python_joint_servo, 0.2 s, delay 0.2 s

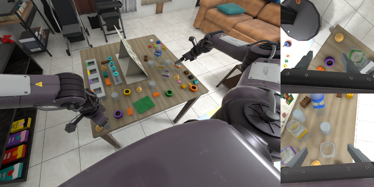R joints 84 74 -103 52 -41 24 -109, 567 -644 125, 55 9 -83, 16 -99 0, 110. L joints 121 15 -125 121 -54 13 124, 365 47 149, 0 0 -100, 92 40 0, 78. Torso joints 713. Base. Head -28 55. Camera 118 -37 653, 50 -27 -83, -47 -88 0
right.servo_j([1.461, 1.297, -1.798, 0.914, -0.713, 0.427, -1.909])
right.gripper.move(0.110)
left.servo_j([2.105, 0.264, -2.180, 2.108, -0.935, 0.222, 2.171])
left.gripper.move(0.078)
torso.move(0.713)
base.move(0.000, 0.000, 0.000)
head.move(-0.494, 0.966)

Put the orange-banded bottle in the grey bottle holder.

right.servo_j([1.321, 1.238, -1.792, 0.839, -0.576, 0.468, -1.861])
